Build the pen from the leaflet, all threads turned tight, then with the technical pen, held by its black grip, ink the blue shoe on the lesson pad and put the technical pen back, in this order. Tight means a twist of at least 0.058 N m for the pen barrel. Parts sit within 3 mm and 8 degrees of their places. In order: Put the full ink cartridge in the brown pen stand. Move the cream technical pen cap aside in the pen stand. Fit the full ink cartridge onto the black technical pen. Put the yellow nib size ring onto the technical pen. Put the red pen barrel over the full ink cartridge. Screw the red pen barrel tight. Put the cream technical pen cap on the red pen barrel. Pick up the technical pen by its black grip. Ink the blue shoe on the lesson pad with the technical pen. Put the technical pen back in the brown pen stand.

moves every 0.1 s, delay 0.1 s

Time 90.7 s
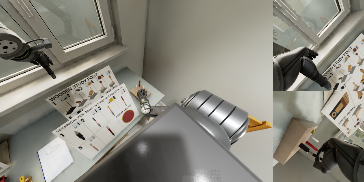C555 R515652360544512589411502545000t514530591i516545592m505538553r491536547l481535543e581610292 L409566325500600500560500420081t513510603i518411604m503410605r489410602l476412586e394514236 E464555

R501500500497500505500
R501500500497500505500
R501500501497500505500
R501500501497500505500
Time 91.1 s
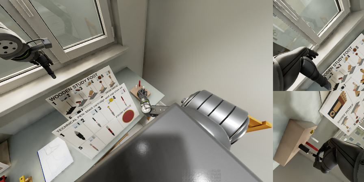C555 R515652360544518588411498545000t514530591i516545592m505538553r491536547l481535543e582610292 L409566325500600500560500420081t513510603i518411604m503410605r489410602l476412586e394514235 E464555

R501500500497500504500
R501500500498500503500
hold
hold
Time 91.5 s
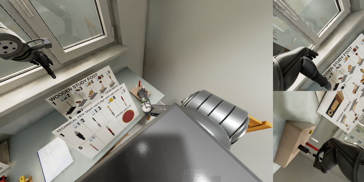C555 R516652360543522588411496545000t514530591i516545592m505538553r491536547l481535543e582609292 L409566325500600500560500420081t513510603i518411604m503410605r489410602l476412586e394514235 E464555

hold
hold
hold
hold
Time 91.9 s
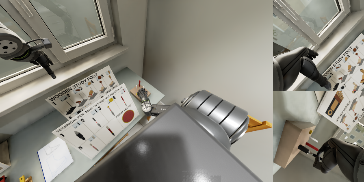C555 R516652360543523587411496545000t514530591i516545592m505538553r491536547l481535543e582609292 L409566325500600500560500420081t513510603i518411604m503410605r489410602l476412586e394514235 E464555

Rt502504498i501497498
Rt499500500i500499500
Rt500499500i500501500
Rt500498500i500502500
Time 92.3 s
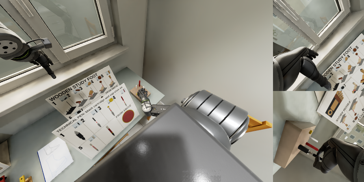C555 R516653360543523587411496545000t514530591i516546592m505538553r491536547l481535543e582609292 L409566325500600500560500420081t513510603i518411604m503410605r489410602l476412586e394514235 E464555

Rt501497500i500503500
Rt500495500i499507500m500499503r500500501l500500501
Rt500498500m500500505r500500503l500499503
Rm500500505r500499503
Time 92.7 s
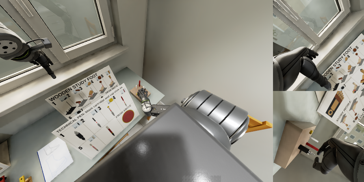C555 R516653360543523588411496545006t514526591i515551592m505538555r491536548l481535543e582609292 L409566324500600500560500420081t513510603i518411604m503410605r489410602l476412586e394514235 E464555

R500499499m500500505r500498505l501498504
Rm500499504r500499503l501500503
Rm500500502r500501503
Rm500500501r500500502l500500501
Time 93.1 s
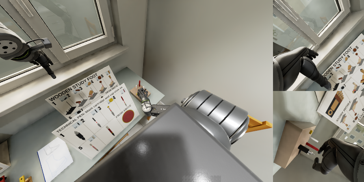C555 R516653360543523588411496545007t514526591i515553592m505537561r491535553l482533548e582609292 L409566324500600500560500420081t513510603i518411604m503410605r489410602l476412586e394514235 E464555

Rm500500501l500500501
hold
Rr500499501l500500501
Rm500500501
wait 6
R500494498
R500489498
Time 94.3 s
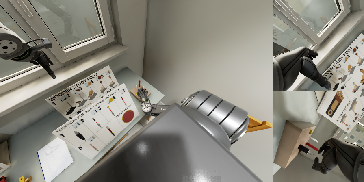C555 R516653360543523588411496545006t514526591i515553592m505537562r492534555l482533550e582609292 L409566324500600500560500420081t513510603i518411604m503410605r489410602l476412586e394514235 E464555

R500481498
R501476499499500500500
R502476501496500502500
R504480502492500503500
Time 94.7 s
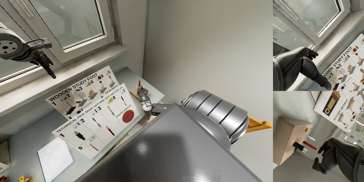C555 R516646360543524587411496545006t514526591i515553592m505537562r492534555l482533550e585606293 L409566324500600500560500420081t513510603i518411604m503410605r489410602l476412586e394514235 E464555

R504486502487499506500
R504491501483499508500
R504494501480498509500
R504496501479498509500
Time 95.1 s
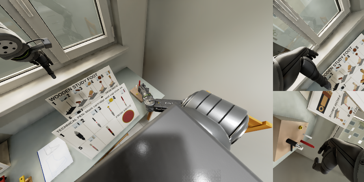C555 R517643360539540583410497544006t514526591i515553592m505537562r492534555l482533550e590600297 L409566324500600500560500420081t513510603i518411604m503410605r489410602l476412586e394514235 E464555

R504496501478498509500e514471521
R504497501478499510500e512469522
R504497502478499510500
R504498502478499510500
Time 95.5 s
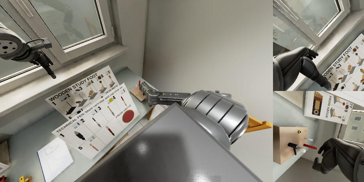C555 R518642361532564569410498543006t514526591i515553592m505537562r492534555l482533550e595589304 L409566324500600500560500420081t513510603i518411604m503410605r489410602l476412586e394514235 E464555

R504498502478498509500
R504499502478498509500
R505499502478498509500
R506499503478499510500
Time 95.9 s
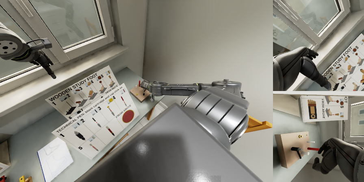C555 R519643361523583550409500542006t514526591i515553592m505537562r492534555l482533550e598577310 L409566324500600500560500420081t513510603i518411604m503410605r489410602l476412586e394514235 E464555

R505499503478499510500
R505499503478499510500
R505500503478498509500
R506500502478499509500
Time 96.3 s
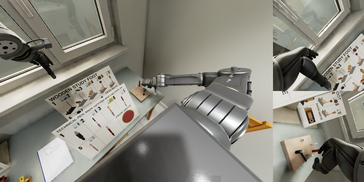C555 R520644362512596527408500540006t514526591i515553592m505537562r492534555l482533550e598566316 L409566324500600500560500420081t513510603i518411604m503410605r489410602l476412586e394514235 E464555

R506500503479499509500
R505499502481499509500
R502499501487499507500
hold
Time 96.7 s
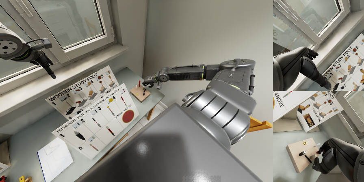C555 R522644362502600503408501538006t514526591i515553592m505537562r492534555l482533550e597563318 L409566324500600500560500420081t513510603i518411604m503410605r489410602l476412586e394514235 E464555

R500499498
R500499498
hold
hold
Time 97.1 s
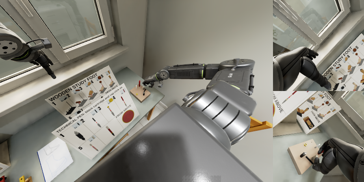C555 R522644362500600500408500538006t514526591i515553592m505537562r492534555l482533550e597563318 L409566324500600500560500420081t513510603i518411604m503410605r489410602l476412586e394514235 E464555

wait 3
Rt500499501i500501502m500500501
Rt501494506i499508508m499500510
Rt500481513i500520513m499508527
Rt499472512i503529510m499532539
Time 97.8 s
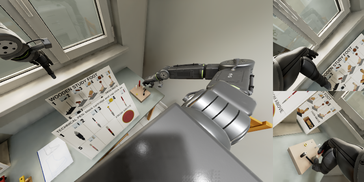C555 R522644362500600500408500538019t515519598i514563601m504537575r492534555l482533550e597563318 L409566324500600500560500420081t513510603i518411604m503410605r489410602l476412586e394514235 E464555

Rt500473506i505525503m500552531
Rt499482500i505513499m501543514
Rt499491498i503505498m501524501
hold
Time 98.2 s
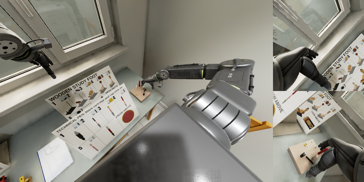C555 R522644362500600500408500538081t514491604i519587605m505587606r492534555l482533550e597563318 L409566324500600500560500420081t513510603i518411604m503410605r489410602l476412586e394514235 E464555

hold
Rt499501500i501500500m500499500l501499501
Rt500510501i500495500m500493500
Rt500516501i500490500m500488500
Rt500515501m500488500
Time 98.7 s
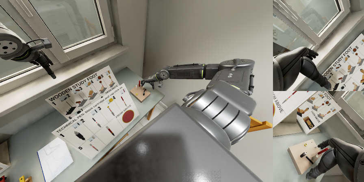C555 R522644362500600500408500538075t513496604i520582607m505585605r492534555l482533550e597563318 L409566324500600500560500420081t513510603i518411604m503410605r489410602l476412586e394514235 E464555

Rt500513500i500495498m500488500
Rt500513500i500494499m500488500
Rt500513500i500489500m500488500
Rt500511500i500488500m500488500
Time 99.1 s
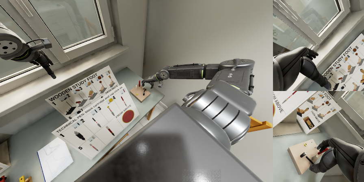C555 R522644362500600500408500538044t513514605i519572605m505569605r492534555l482533550e597563318 L409566324500600500560500420081t513510603i518411604m503410605r489410602l476412586e394514235 E464555

Rt500503500i500488500m500489500
Rt500503500i500495500m500495500
Rt500502500i500495500m500497500
Rt500505499m500498499l500500499
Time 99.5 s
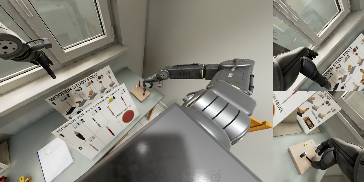C555 R522644362500600500408500538026t513521605i520560605m505558605r492534555l482533550e597563318 L409566324500600500560500420081t513510603i518411604m503410605r489410602l476412586e394514235 E464555

Rt501516495i499492498m500492497r500500498l500500498
Rt500504499i500497499m500498499r500501500l500500499
Rt500496501i501500500m500502501r500500501l500500501
Rl500500501
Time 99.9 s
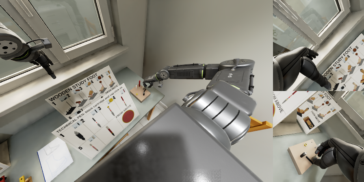C555 R522644362500600500408500538011t513530603i519554604m505553604r492534554l482533549e597563318 L409566324500600500560500420081t513510603i518411604m503410605r489410602l476412586e394514235 E464555

hold
hold
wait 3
R498498502501501500500
R495498506501502500500
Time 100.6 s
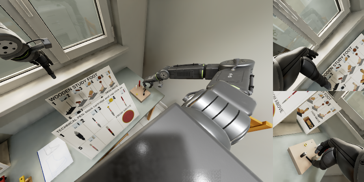C555 R522644362500600500408500538021t513523604i520555605m505556605r492534556l482533550e597564318 L409566324500600500560500420081t513510603i518411604m503410605r489410602l476412586e394514235 E464555

R492497511502503501500
R490497514503503501500
R490496515504503502500
R490496514504503502500
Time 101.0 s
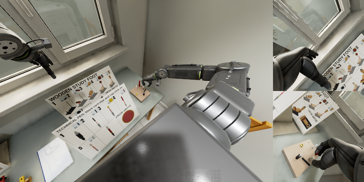C555 R519643367499600502409498541021t513523604i520555605m505556605r492534556l482533550e595568318 L409566324500600500560500420081t513510603i518411604m503410605r489410602l476412586e394514235 E464555

R491496514504503501500
R491497513503503501500
R492497510503503501500
hold
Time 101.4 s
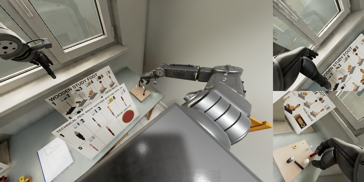C555 R516643372497600506411495544021t513523604i520555605m505556605r492534556l482533550e593572318 L409566324500600500560500420081t513510603i518411604m503410605r489410602l476412586e394514235 E464555

hold
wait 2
R500499499
hold
hold
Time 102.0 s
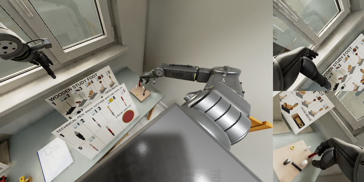C555 R515642373497600507411494545021t513523604i520555605m505556605r492534556l482533550e593573318 L409566324500600500560500420081t513510603i518411604m503410605r489410602l476412586e394514235 E464555

hold
R500506498500499500500
R500513498
R500520498
R500523499
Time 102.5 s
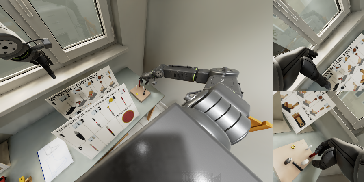C555 R515646373497600507411494544021t513523604i520555605m505556605r492534556l482533550e592576318 L409566324500600500560500420081t513510603i518411604m503410605r489410602l476412586e394514235 E464555

R500526499
R500526499
R500524498
R500520498
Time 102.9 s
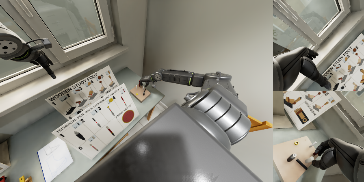C555 R515655373497600507411494544021t513523604i520556605m505556605r492534556l482533550e589582317 L409566324500600500560500420081t513510603i518411604m503410605r489410602l476412586e394514235 E464555

R500515499
R500512499
hold
hold
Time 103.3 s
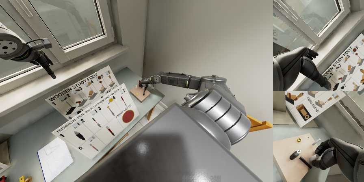C555 R515660373497600507411494544021t513523604i520555605m505556605r492534556l482533550e588585317 L409566324500600500560500420081t513510603i518411604m503410605r489410602l476412586e394514235 E464555

hold
hold
Rt500505500i500496500m500496500
hold
Ri500496500m500496500
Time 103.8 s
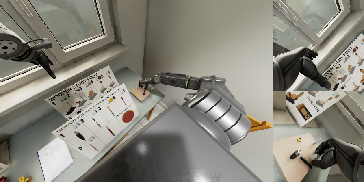C555 R515660373497600507411494544015t513526604i520553605m505554605r492534556l482533550e588585317 L409566324500600500560500420081t513510603i518411604m503410605r489410602l476412586e394514235 E464555

Rt500504500i500496500m500496500
Rt500504500i500496500m500496500
Rt499500500i500499500m500495500
Rt500499500i499501500m500495500
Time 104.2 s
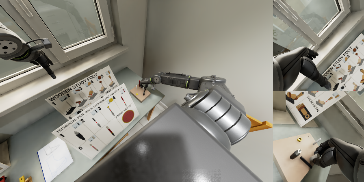C555 R515660373497600507411494544009t513528605i521550606m505549605r492534556l482533550e588585317 L409566324500600500560500420081t513510603i518411604m503410605r489410602l476412586e394514235 E464555

Rm500495500
Rt501507498i499497499m500500499
Rt501510498i500495499m500499499r500500498l500500498
Rt500507498i500496499l501500498
